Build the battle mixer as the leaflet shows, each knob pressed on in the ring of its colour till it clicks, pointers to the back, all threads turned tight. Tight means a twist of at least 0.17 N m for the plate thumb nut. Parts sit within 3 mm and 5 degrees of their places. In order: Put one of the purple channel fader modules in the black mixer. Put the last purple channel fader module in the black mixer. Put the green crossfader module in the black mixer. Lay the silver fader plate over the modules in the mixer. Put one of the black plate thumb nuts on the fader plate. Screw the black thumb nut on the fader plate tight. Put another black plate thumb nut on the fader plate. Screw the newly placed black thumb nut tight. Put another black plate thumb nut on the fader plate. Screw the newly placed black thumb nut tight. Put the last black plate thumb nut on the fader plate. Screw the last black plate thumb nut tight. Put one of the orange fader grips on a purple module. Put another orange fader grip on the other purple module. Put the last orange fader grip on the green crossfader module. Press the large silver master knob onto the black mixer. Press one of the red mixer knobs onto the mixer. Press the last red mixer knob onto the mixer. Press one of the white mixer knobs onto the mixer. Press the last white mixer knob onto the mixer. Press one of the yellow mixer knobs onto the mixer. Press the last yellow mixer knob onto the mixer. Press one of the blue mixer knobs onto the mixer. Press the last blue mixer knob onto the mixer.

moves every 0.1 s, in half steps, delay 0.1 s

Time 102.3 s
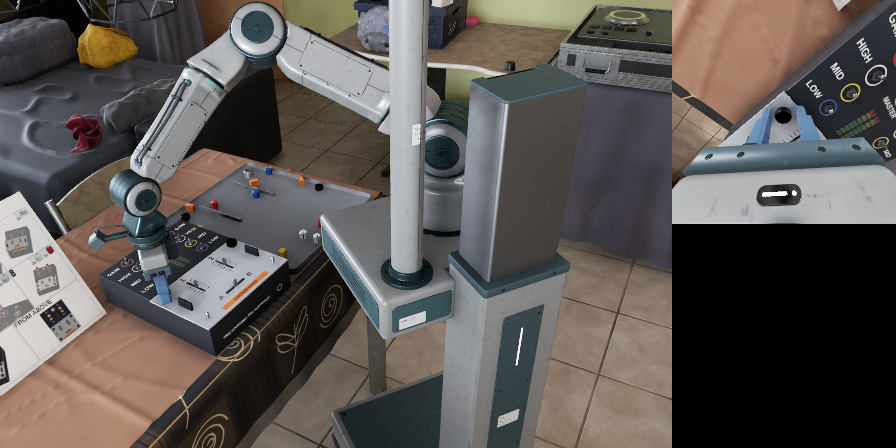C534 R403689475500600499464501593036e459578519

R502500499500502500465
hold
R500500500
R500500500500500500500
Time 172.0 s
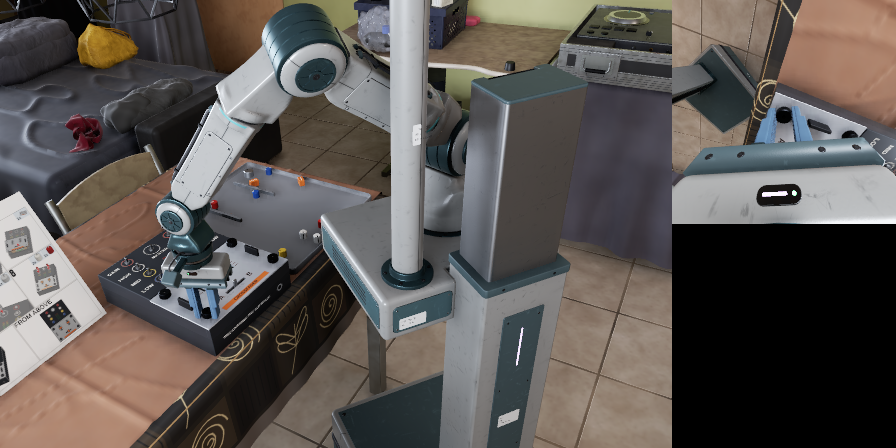C534 R427690460500600499402501521021e483564450

R499502503500616500500e498500501
R499502503500616500500e499502498
R499502503500616500500e500502496
R499504503500616500500e498500501
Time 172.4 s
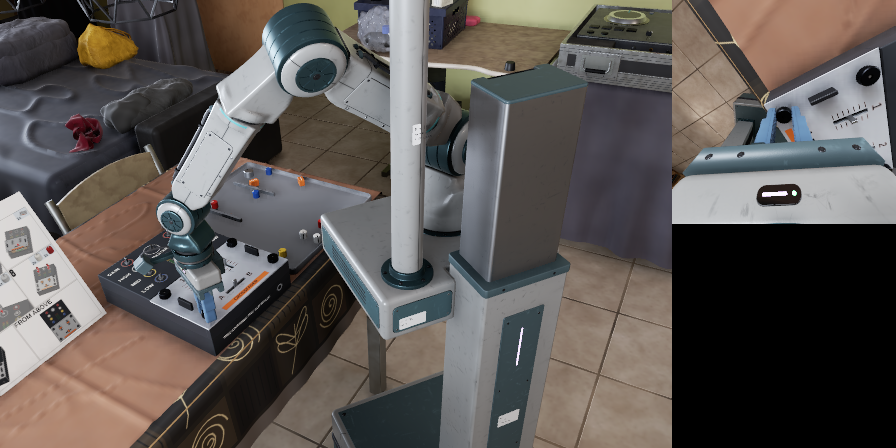C534 R427690460500600500463500593021e483564449

R499504503500612500500e498500501
R499502503500578500500
R499502503500534500500
hold
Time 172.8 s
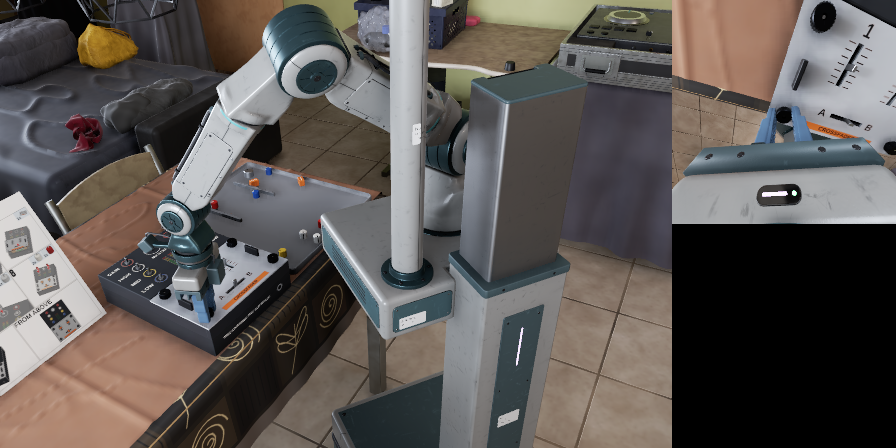C534 R427690460500600500518500598021e483564449

hold
R499502503500502500514
hold
R500502500
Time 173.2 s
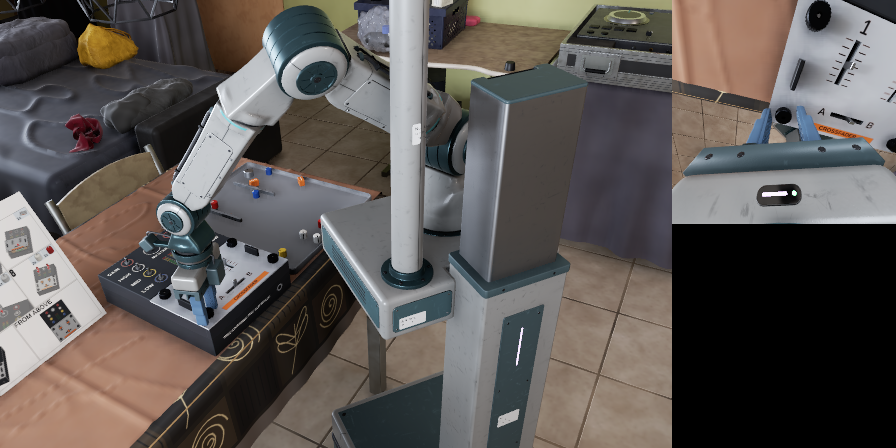C534 R427690460500600500520500598035e484564448

hold
R502500499500492500500
R501502502500452500500e497496508
R501504502500408500500e493492519
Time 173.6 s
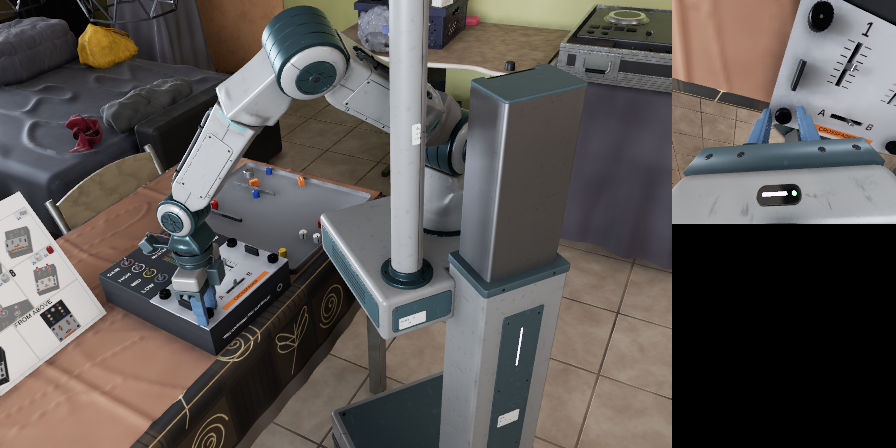C534 R427690460500600500513500599035e483564449

R503502501500388500500
R501500502501386502500
R500498500501386502500
R500500500500386500500
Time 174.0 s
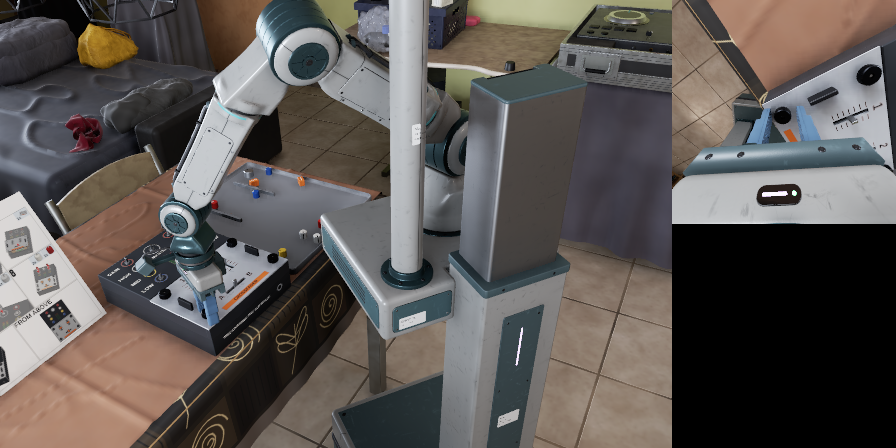C534 R427691460499600500435500576035e481562455

R500500500502386499500
R500500500502386499500
R499498498500386500500
R500498500500386500500
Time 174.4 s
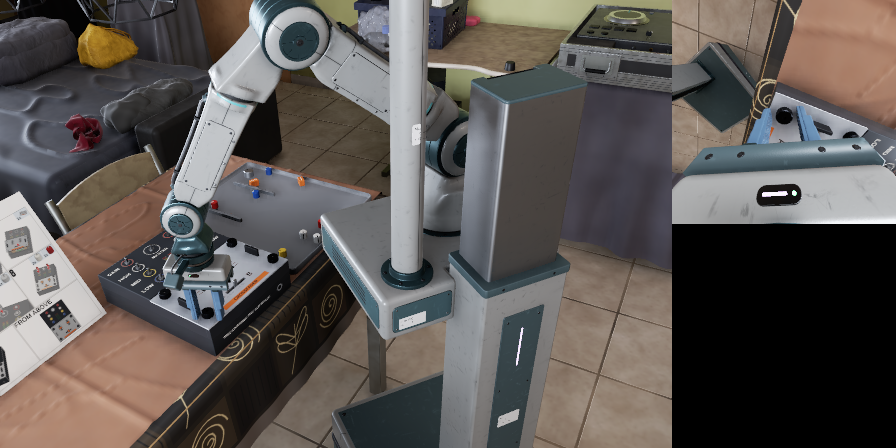C534 R427691460500600500400500499035e478559464

R501500502500386500500
R500500500502386499500
R500500500502386499500
R500500500500386500500
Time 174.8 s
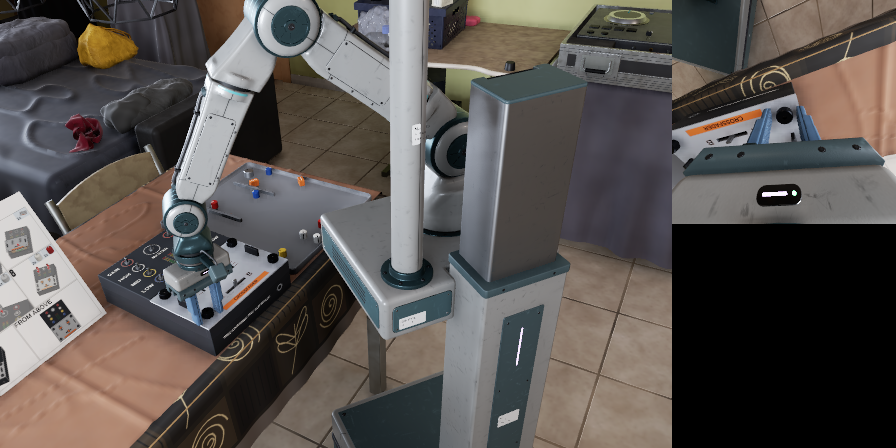C534 R427690460500600500436500423035e475558473

R501500502500386500500
R501500502502386499500
R502500499502386499500
R502500499500386500500
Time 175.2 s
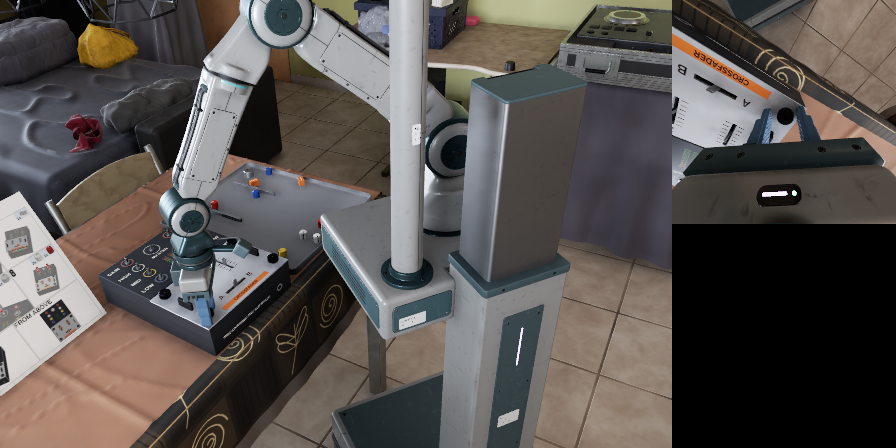C534 R427690460499600500518500402035e472559482

R501500502500388500500
R500500500502388499500
R499500498502386499500
R500500500502386499500
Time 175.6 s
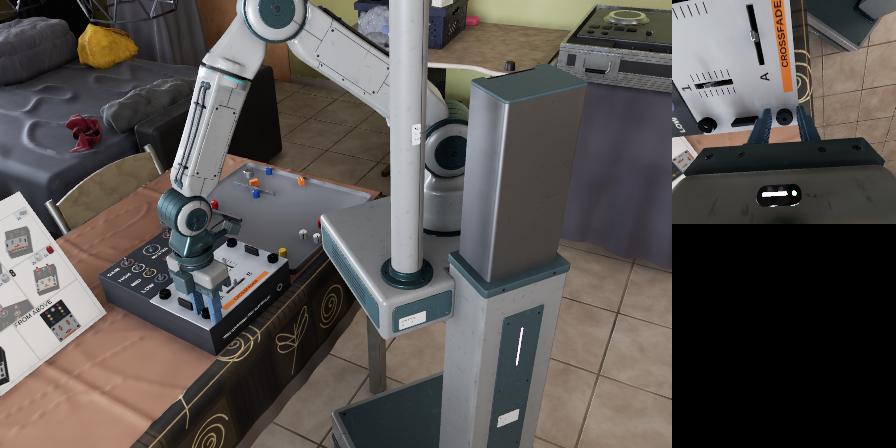C534 R427690459500600500592500460035e468561494

R501500502500386500500
R501500502500386500500
R503500501502386499500
R502500499502386499500
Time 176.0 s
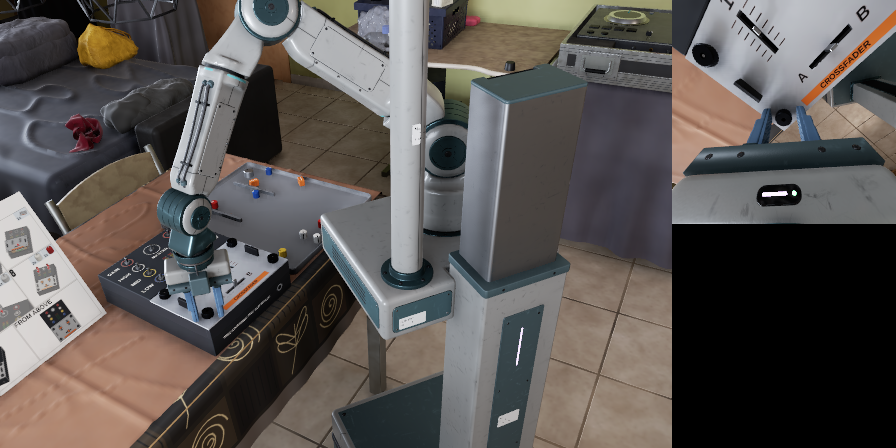C534 R427690460499600500594501534035e466564501

R500500500499386498500
R500500500499386498500
R500502500500386500500
R502500499500386500500
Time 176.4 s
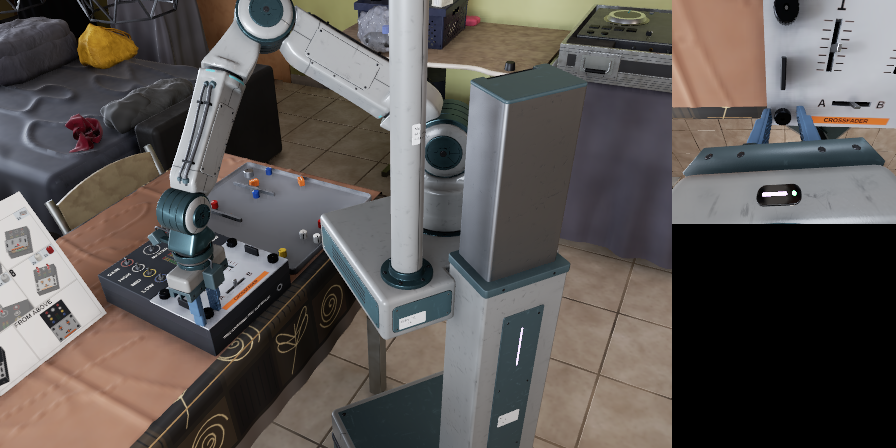C534 R427690460500600500534500594035e463569511

R500500500500386500500
R500500500500394500500
R500500500500434500500
R501500502500476500500
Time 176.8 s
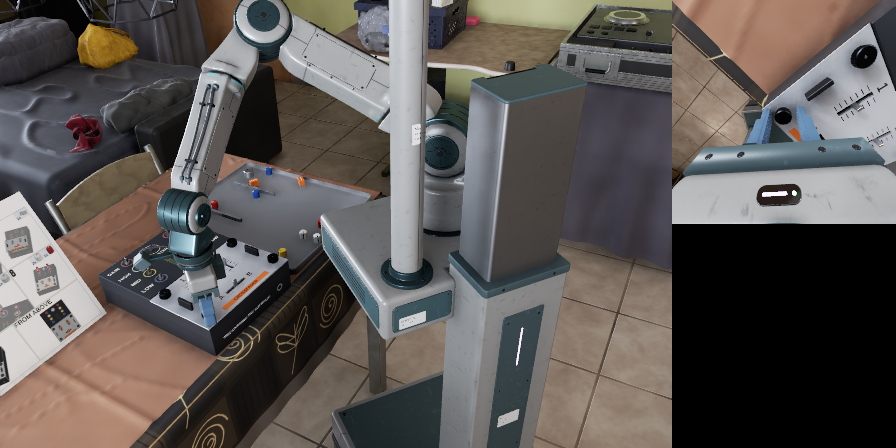C534 R427690460499600500457500590035e461575519

hold
hold
R500500500500502500465
hold
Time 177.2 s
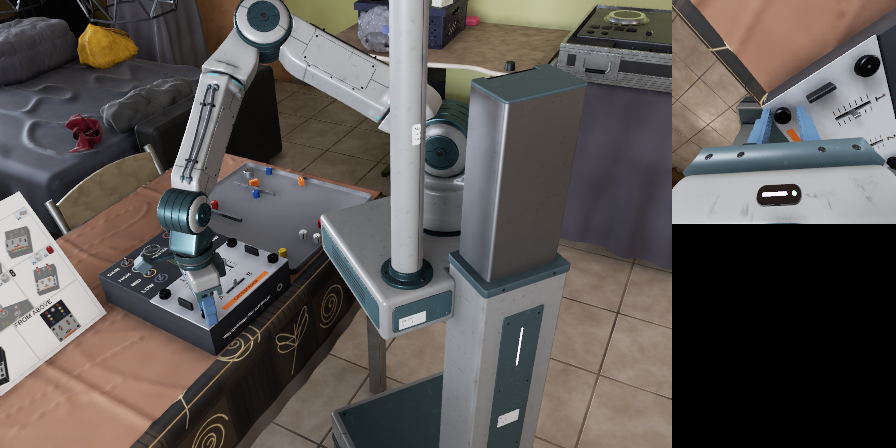C534 R427690460500600500453500588035e461575520

hold
hold
R499500503500508500500
R499500503500548500500
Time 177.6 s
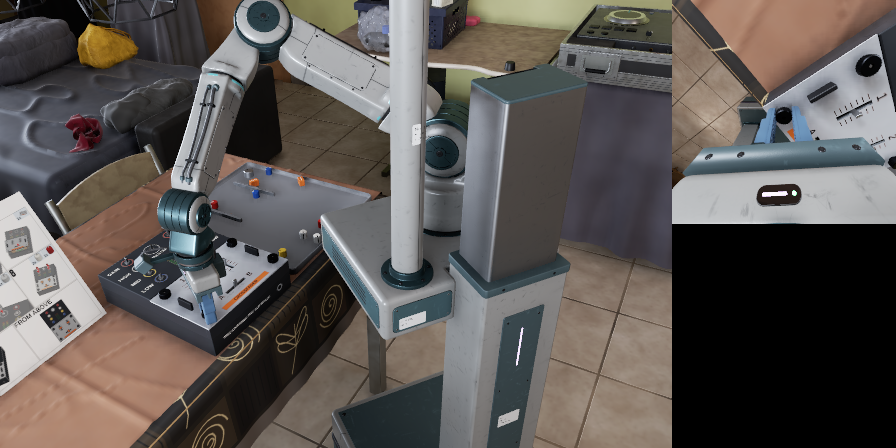C534 R427690459500600499454500589022e461576520

R499500503500590500500
R499500503501610502500
R499500503501616502500
R499500503500616500500
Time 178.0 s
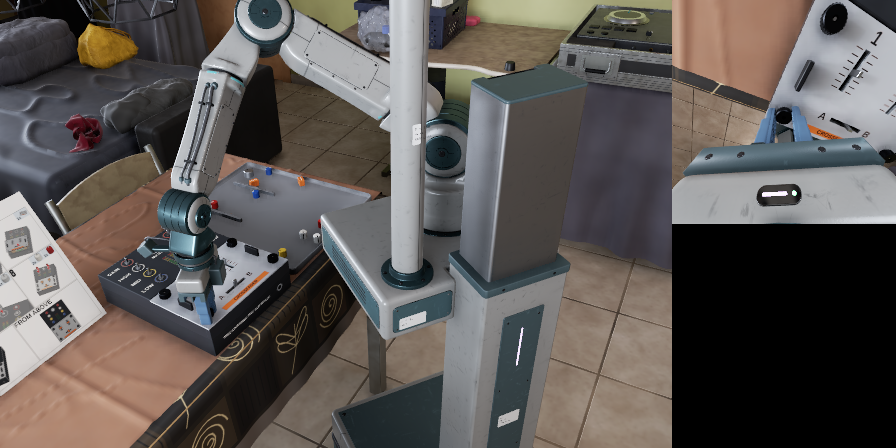C534 R427690459499600499517501598022e462571515

R499500503500616500500
R500500504500616500500
R500500504500616500500
R500500504500616500500
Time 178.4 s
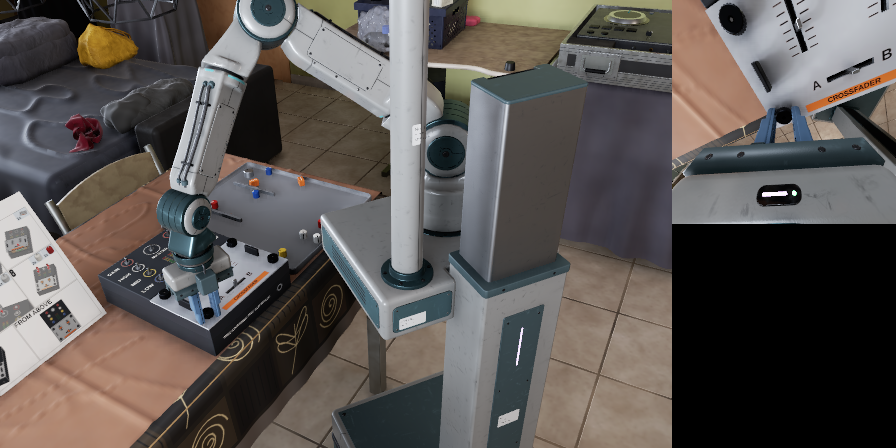C534 R427690459500600499586501551022e464566506

R500498504500616500500
R501498506500616500500
R501498506502616499500
R502498505502616499500
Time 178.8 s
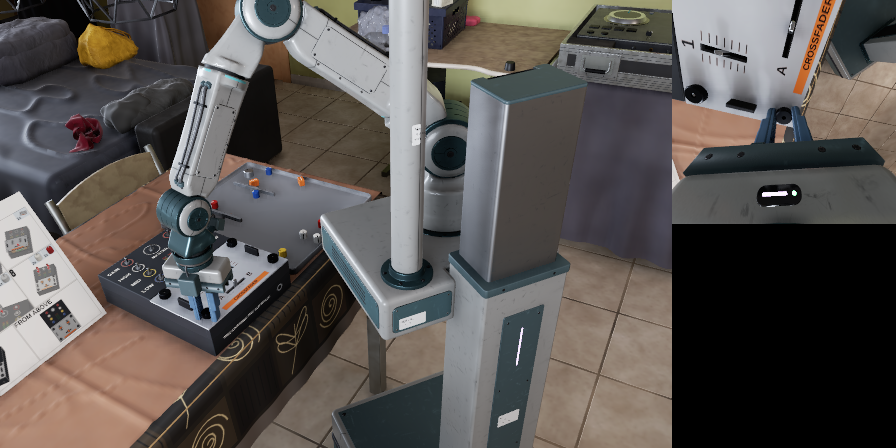C534 R427690459500600499594500467022e467562497

R502498505500616500500
R502498505500616500500
R502498505500616500500
R502498504500616500500
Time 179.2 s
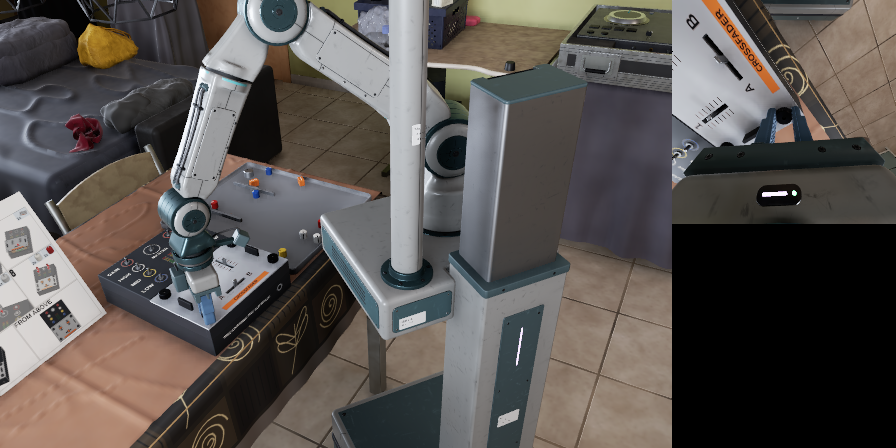C534 R427691459499600499536499407022e470560488

R502498504500616500500
R502498504500616500500
R502498504499616498500
R502498504499616498500
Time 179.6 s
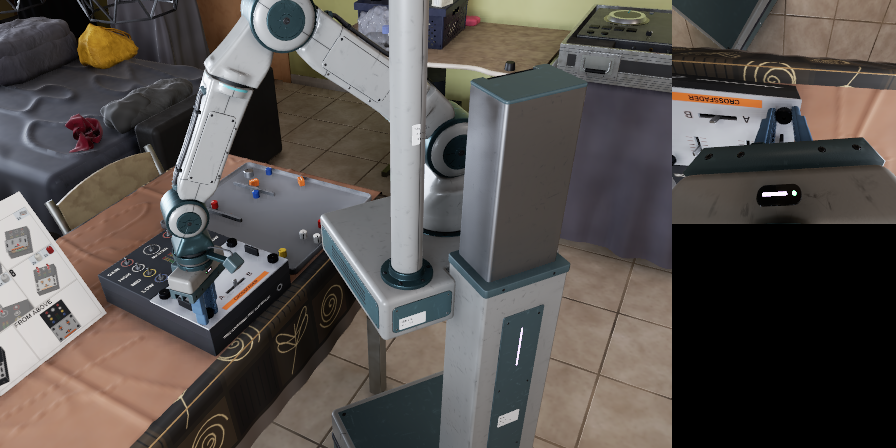C534 R427691459499600500452499412022e473558478

R502498504500616500500
R501498502500616500500
R501498502500616500500
R501498502500614500500
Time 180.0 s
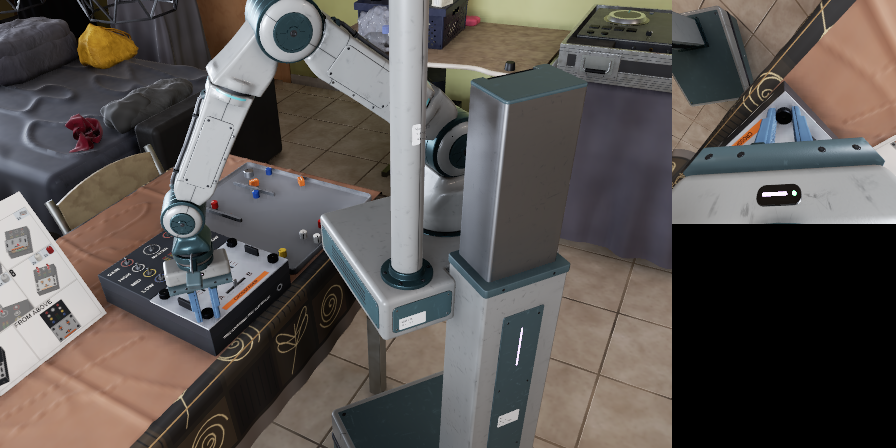C534 R427691460500600500402500480022e476559470

R501498502500614500500
R501498502500614500500
R499498503500614500500
R499498503500612500500
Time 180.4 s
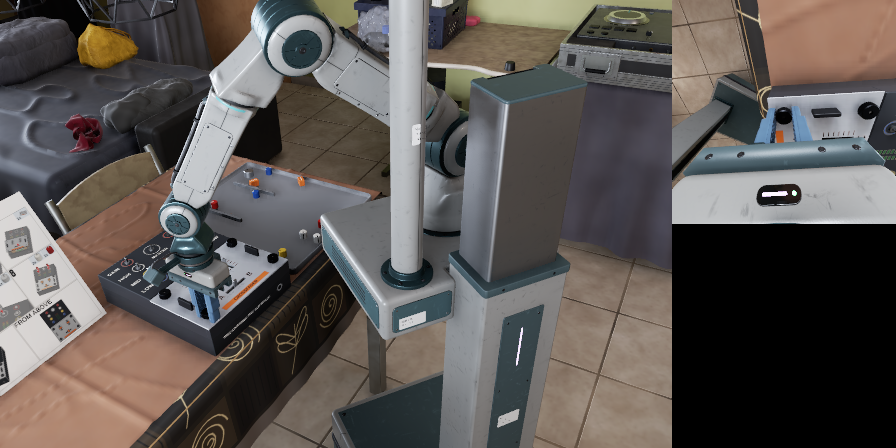C534 R427691460500600499421500562022e479560461

R499498503500612500500e519516450
R499498503500614500500
R499498503500606500500e512510473
R499498503501566502500
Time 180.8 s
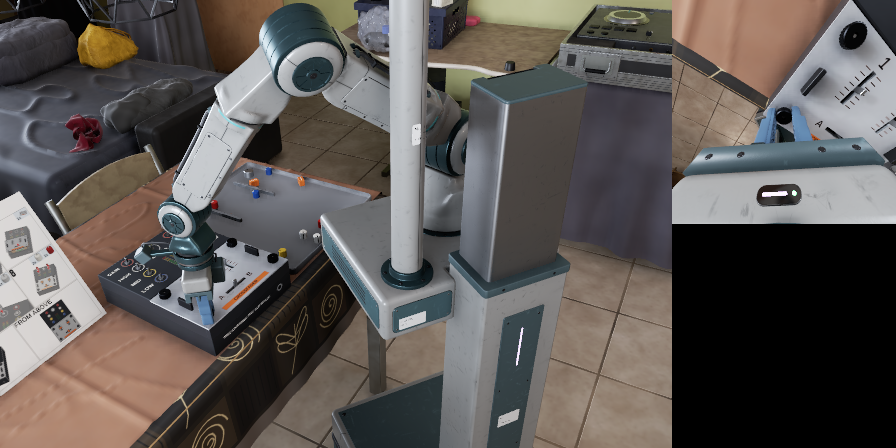C534 R427691460500600499504501600022e483564450

hold
hold
R499498503500500500500
R499498503500500500513
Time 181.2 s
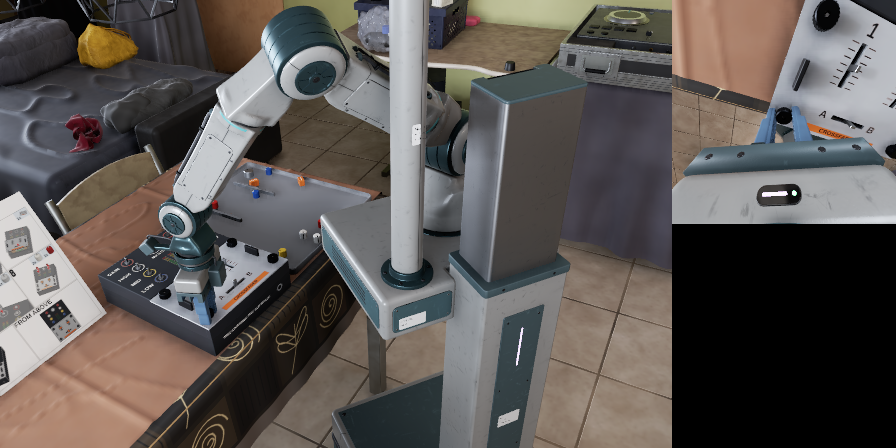C534 R427691460499600500514500599022e483564449

hold
R499498503
hold
R502500499500490500500
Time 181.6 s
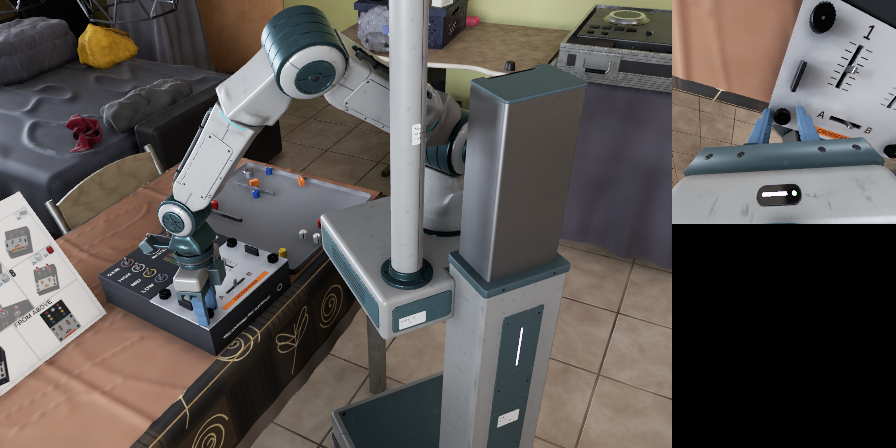C534 R427691460499600500515500599035e483564449

R502500499500450500500e498496505
R500500500502408499500
R500500500502388499500
R500498500500386500500
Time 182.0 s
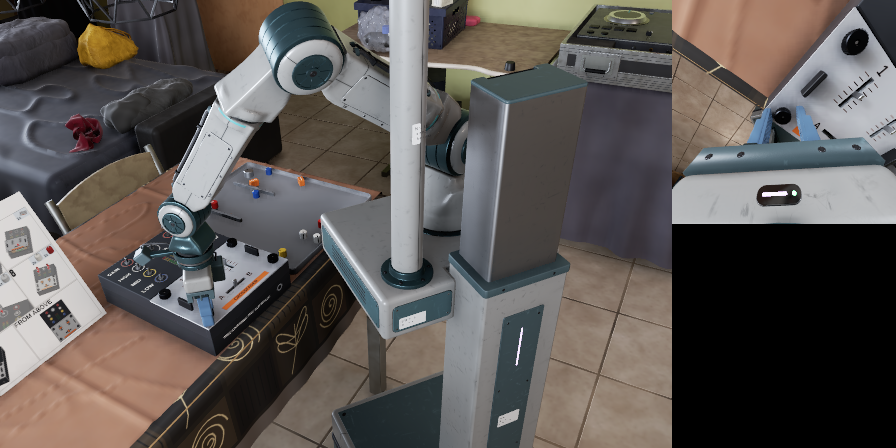C534 R427691460500600500468500595035e482563451

R501498502500386500500
R501500502500386500500
R500500500501386502500
R500500500500384500500
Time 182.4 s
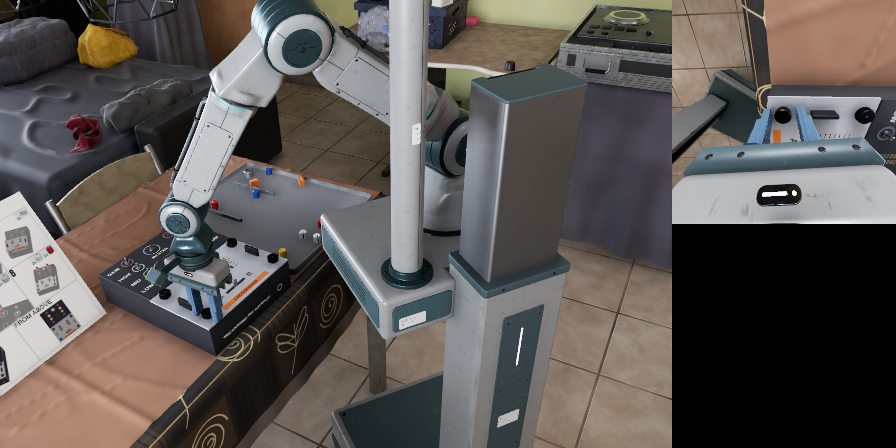C534 R427691460500600500407500536035e479560461

R502498499502384499500
R500500500502386499500
R500500500500386500500
R500500500500386500500
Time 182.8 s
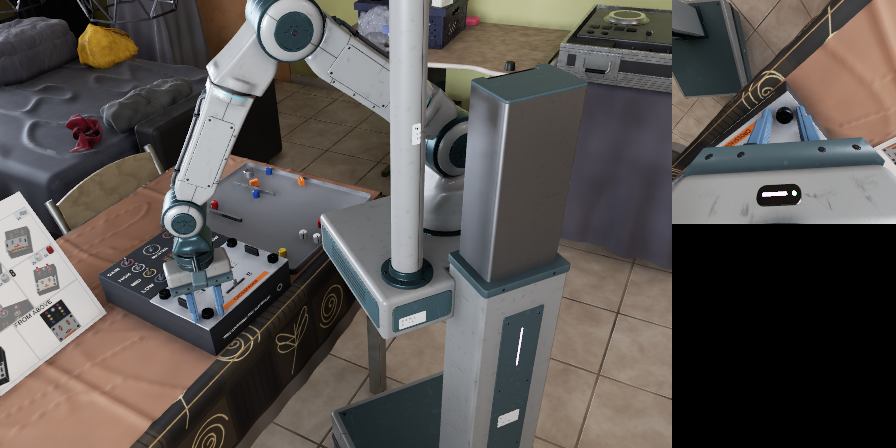C534 R427691460500600500413500451035e476559469

R501500502500386500500
R502500499502386499500
R500500500502386499500
R500500500500386500500
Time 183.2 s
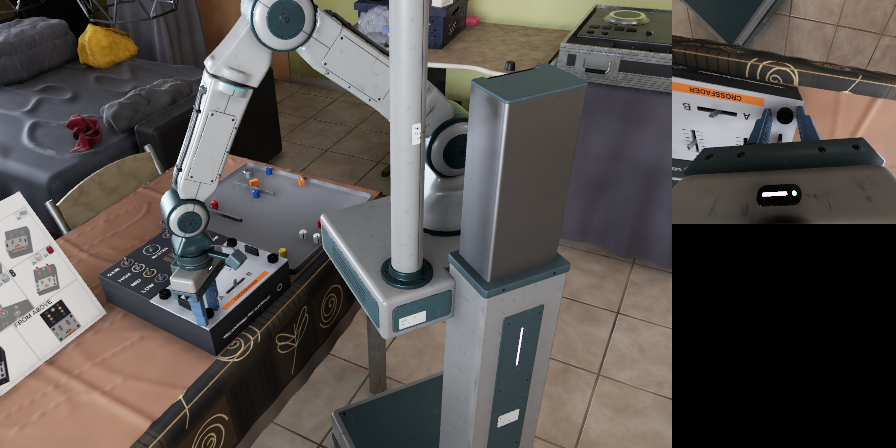C534 R427691460500600500482500402035e473558479

R501500502500386500500
R501500502502386499500
R502500499502386499500
R500500500500386500500
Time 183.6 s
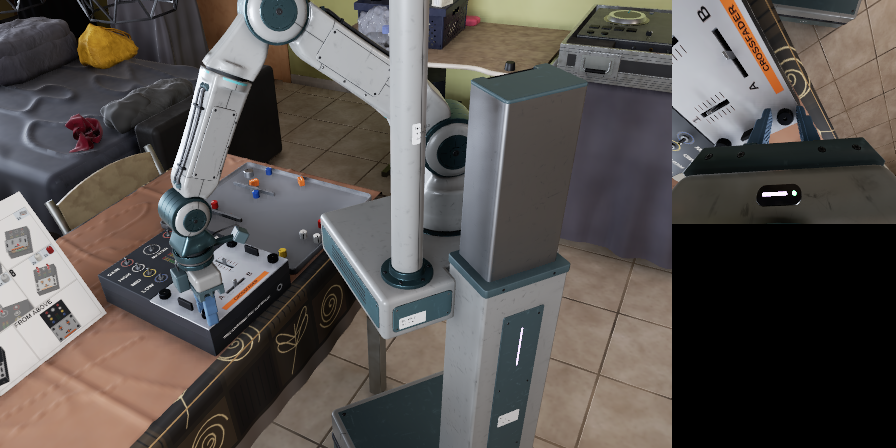C534 R427691460500600500563500423035e470559488

R501500502500386500500
R500500500502386499500
R502500499502386499500
R500500500500386500500
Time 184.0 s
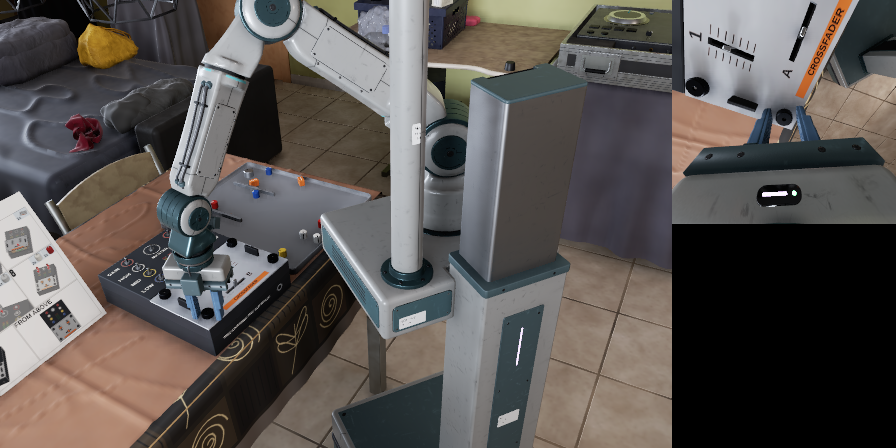C534 R427690460500600500600500499035e467562498

R501500502500386500500
R500500500502386499500
R502500499502384499500
R500500500500384500500
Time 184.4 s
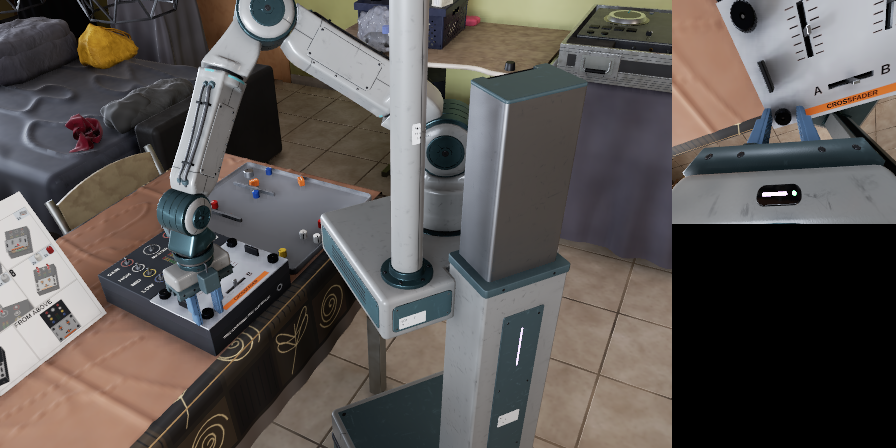C534 R427690460500600500556500583035e463568509

R500500500499386498500
R500500500501386497500
R500500500500386500500
R503500501500394500500e492530535
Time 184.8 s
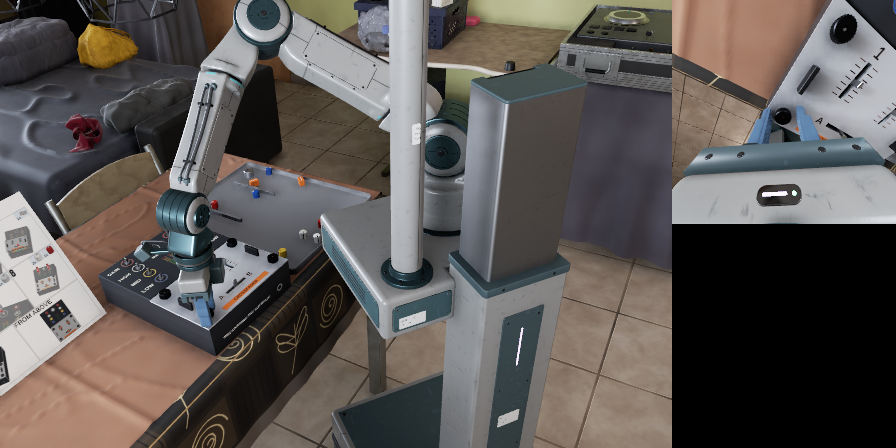C534 R427690460500600500484500599035e462573516

R503500501500434500500
R500500500500476500500
hold
hold
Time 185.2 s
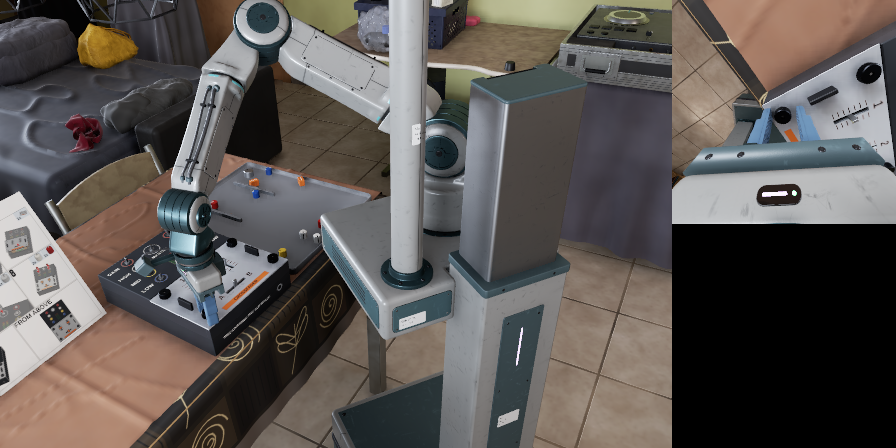C534 R427690460499600500445500584035e461577521

R500500500500502500465
hold
R499500503500500500500
hold
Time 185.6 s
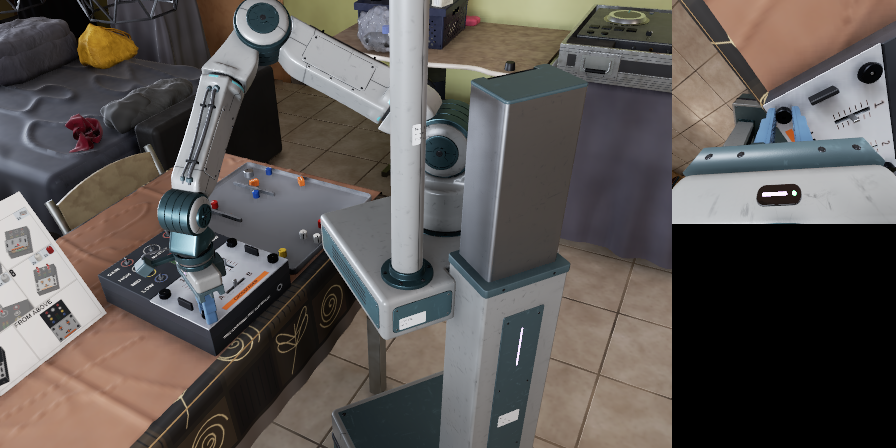C534 R427690459500600500446500584022e460577520

R499500503500508500500
R501500502500548500500
R501500502500592500500
R499500503500612500500
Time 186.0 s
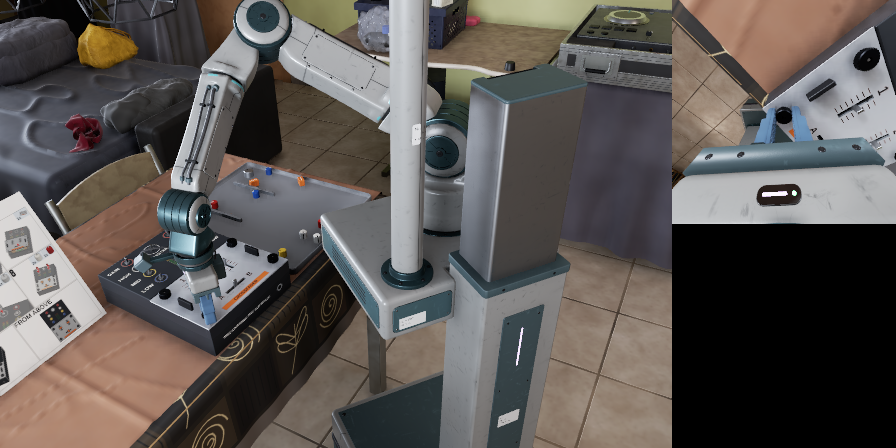C534 R427690459500600500468500595022e461576519

R499500503501616502500
R499500503501618502500
R499500503501618502500
R500500504500616500500
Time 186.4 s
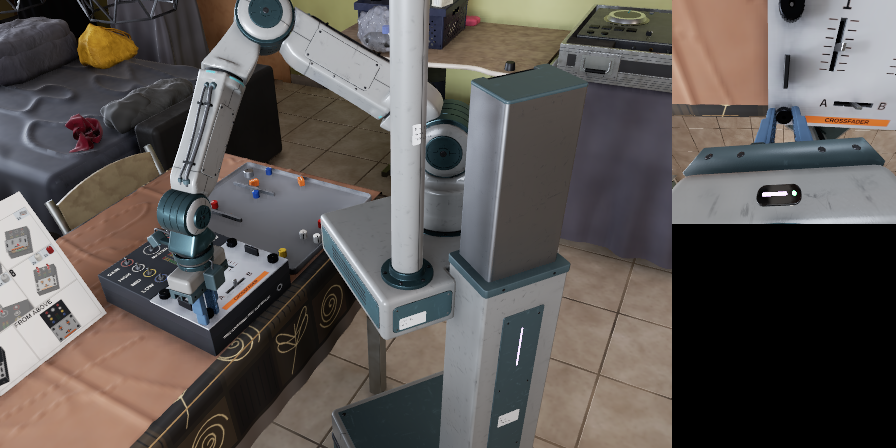C534 R427690459500600500552501586022e463570512

R500498504500616500500
R500498504501616502500
R500498504501616502500
R501498506500618500500
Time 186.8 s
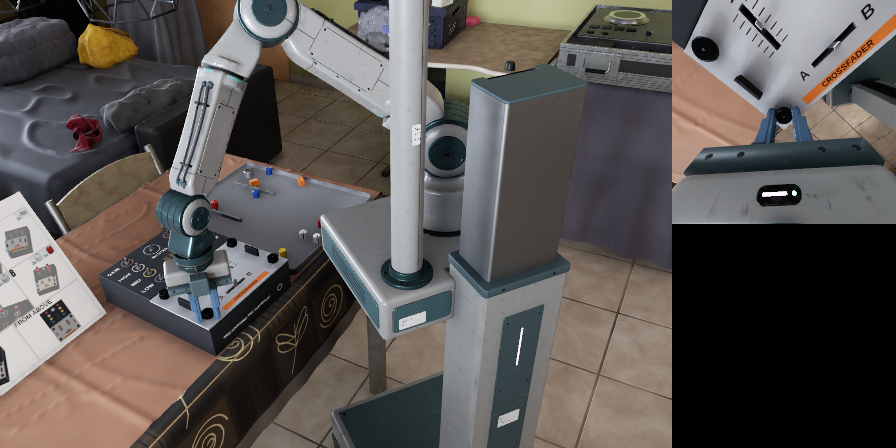C534 R427690459500600499599500516022e465565503

R501498506500618500500
R502498505500616500500
R502498505502616499500
R502498505502616499500
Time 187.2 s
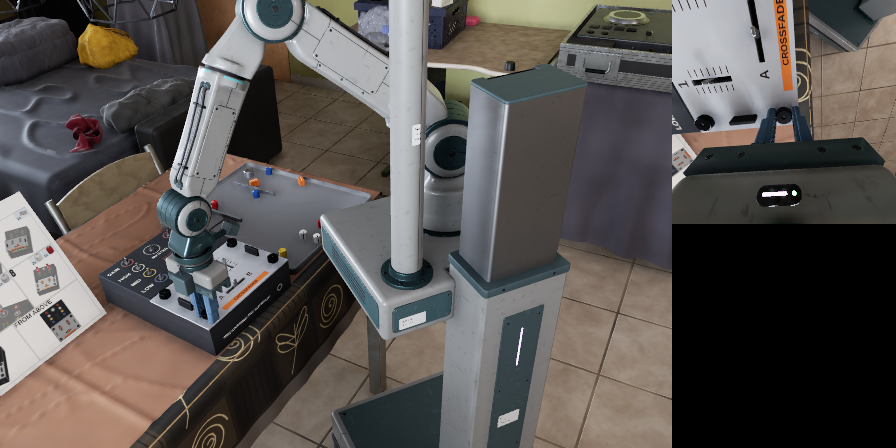C534 R427691459499600499568500427022e469560491

R502498505500616500500
R502498505500616500500
R504498505500616500500
R503498503500616500500
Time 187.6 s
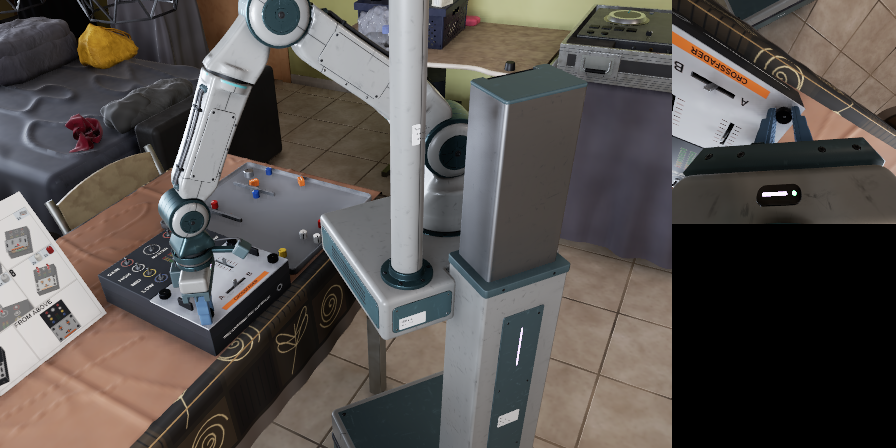C534 R427691459499600500499500400022e471559484

R503498503499618498500
R503498503497618499500
R503498503498616501500
R502498504500616500500
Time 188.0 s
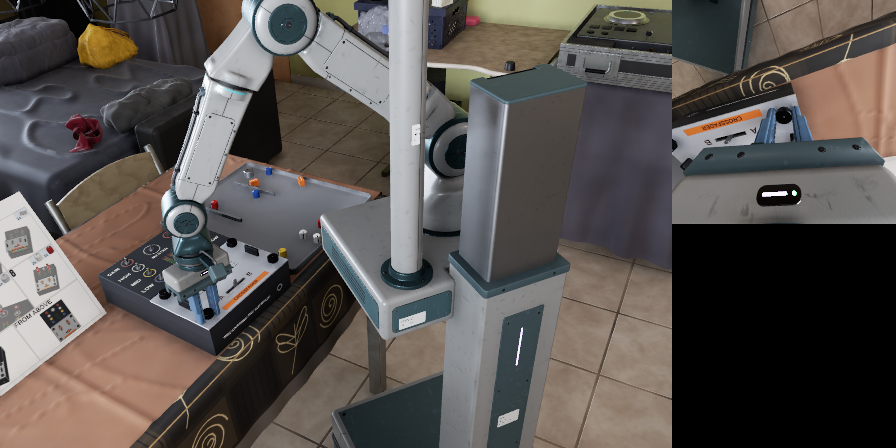C534 R427691460500600499416500446022e475558473

R501498502500616500500
R501498502500616500500
R501498502500616500500
R501498502498614501500
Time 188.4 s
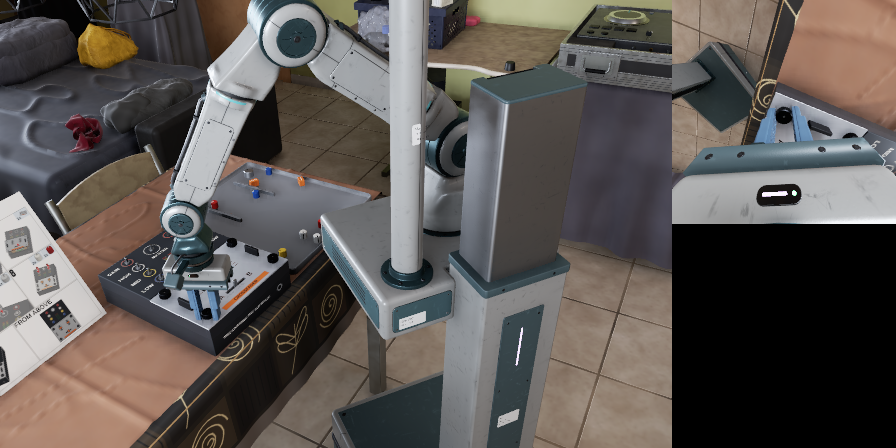C534 R427691460500600500402500520022e477559466

R501498502498614501500
R499498503500616500500
R499498503500614500500
R499498503500614500500
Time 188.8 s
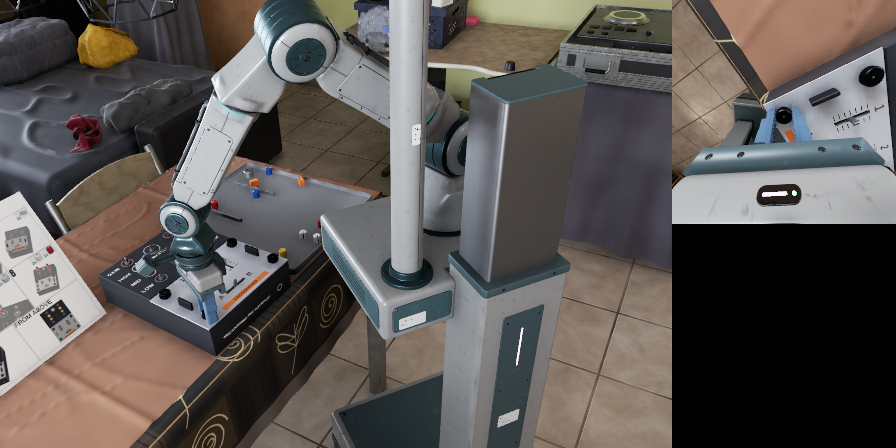C534 R427691460500600499452500588022e480561457

R499498503500608500500
R499498503500566500500
R497498503500522500500
hold
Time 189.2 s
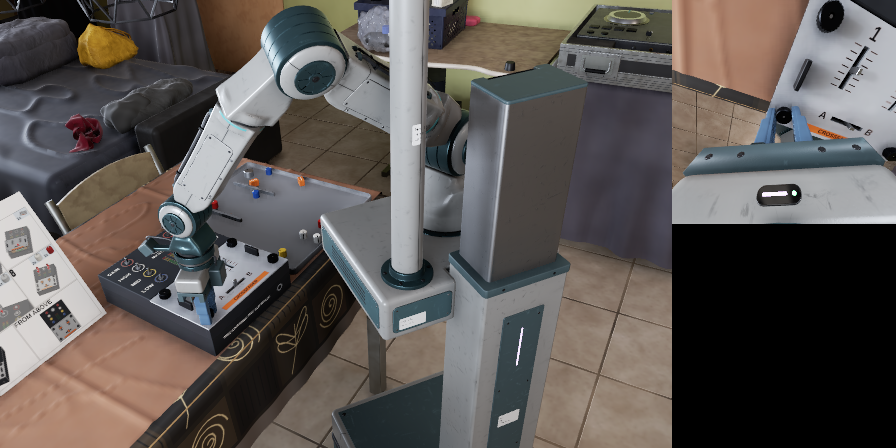C534 R428691460500600500512500599022e483564449

hold
R497498503501500502513
hold
hold
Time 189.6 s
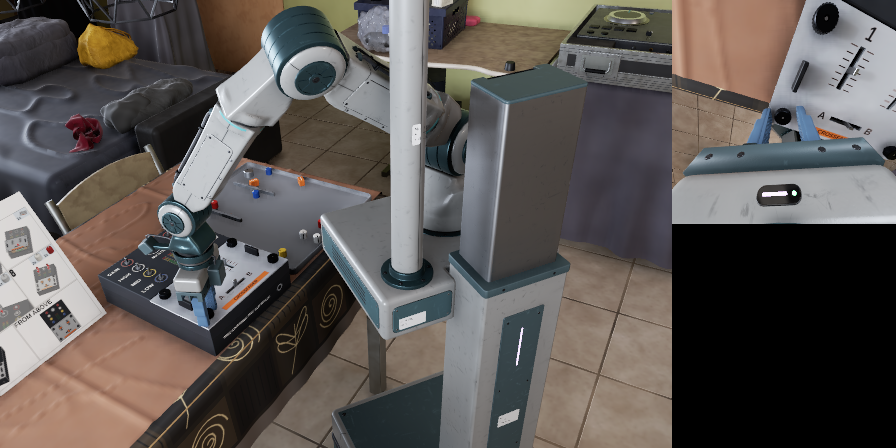C534 R427691460499600500513500599035e483564449

R502500499
R502500499500472500500e499498503
R502500499500426500500
R500500500502396499500e489488529
